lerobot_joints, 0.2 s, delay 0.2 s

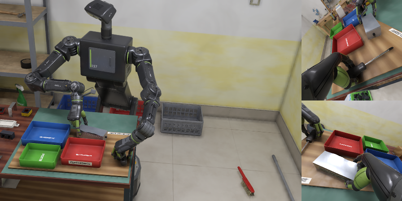R joints 63 24 -76 111 31 -80 93, 477 29 47, 2 35 -94, 100 -7 -1, 37, tips 16 15 124, 15 90 126, 6 45 63, -11 43 56, -22 42 51. L joints 74 27 -54 26 95 -86 -80, 611 288 28, -9 0 -100, -27 96 2, 33, tips 15 -21 124, 23 -69 125, 6 -69 125, -10 -43 56, -22 -42 51. Torso joints 408. Base. Camera 1926 640 1165, -85 -15 -51, -22 97 7
{"right_j1.pos": 62.6, "right_j2.pos": 24.0, "right_j3.pos": -76.2, "right_j4.pos": 111.2, "right_j5.pos": 31.2, "right_j6.pos": -79.7, "right_j7.pos": 93.2, "right_grip.pos": 39, "right_thumb_x.pos": 15.6, "right_thumb_y.pos": 15.1, "right_thumb_z.pos": 124.0, "right_index_x.pos": 14.9, "right_index_y.pos": 90.0, "right_index_z.pos": 125.9, "right_middle_x.pos": 6.3, "right_middle_y.pos": 44.8, "right_middle_z.pos": 62.9, "right_ring_x.pos": -10.5, "right_ring_y.pos": 42.9, "right_ring_z.pos": 56.2, "right_little_x.pos": -22.2, "right_little_y.pos": 41.9, "right_little_z.pos": 51.2, "left_j1.pos": 73.6, "left_j2.pos": 27.0, "left_j3.pos": -54.4, "left_j4.pos": 26.0, "left_j5.pos": 94.9, "left_j6.pos": -86.3, "left_j7.pos": -79.7, "left_grip.pos": 34, "left_thumb_x.pos": 14.9, "left_thumb_y.pos": -21.0, "left_thumb_z.pos": 124.2, "left_index_x.pos": 23.0, "left_index_y.pos": -69.2, "left_index_z.pos": 125.2, "left_middle_x.pos": 6.2, "left_middle_y.pos": -69.0, "left_middle_z.pos": 125.2, "left_ring_x.pos": -10.1, "left_ring_y.pos": -43.1, "left_ring_z.pos": 55.9, "left_little_x.pos": -21.9, "left_little_y.pos": -41.6, "left_little_z.pos": 50.6, "t1.pos": 407.8, "forward.pos": 0.0, "left.pos": 0.0, "turn_left.pos": 0.0}

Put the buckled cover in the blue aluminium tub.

{"right_j1.pos": 66.2, "right_j2.pos": 20.9, "right_j3.pos": -73.1, "right_j4.pos": 110.9, "right_j5.pos": 34.7, "right_j6.pos": -83.9, "right_j7.pos": 92.8, "right_grip.pos": 52, "right_thumb_x.pos": 14.6, "right_thumb_y.pos": 2.8, "right_thumb_z.pos": 124.2, "right_index_x.pos": 14.9, "right_index_y.pos": 90.4, "right_index_z.pos": 125.9, "right_middle_x.pos": 6.3, "right_middle_y.pos": 43.8, "right_middle_z.pos": 72.7, "right_ring_x.pos": -9.4, "right_ring_y.pos": 39.8, "right_ring_z.pos": 62.9, "right_little_x.pos": -21.0, "right_little_y.pos": 39.5, "right_little_z.pos": 58.2, "left_j1.pos": 74.7, "left_j2.pos": 28.6, "left_j3.pos": -53.9, "left_j4.pos": 29.9, "left_j5.pos": 94.7, "left_j6.pos": -88.0, "left_j7.pos": -76.3, "left_grip.pos": 57, "left_thumb_x.pos": 14.8, "left_thumb_y.pos": -11.7, "left_thumb_z.pos": 124.3, "left_index_x.pos": 23.3, "left_index_y.pos": -80.7, "left_index_z.pos": 125.2, "left_middle_x.pos": 6.2, "left_middle_y.pos": -82.0, "left_middle_z.pos": 125.2, "left_ring_x.pos": -10.0, "left_ring_y.pos": -39.1, "left_ring_z.pos": 63.2, "left_little_x.pos": -21.7, "left_little_y.pos": -39.7, "left_little_z.pos": 57.7, "t1.pos": 407.8, "forward.pos": 0.0, "left.pos": 0.1, "turn_left.pos": 0.0}
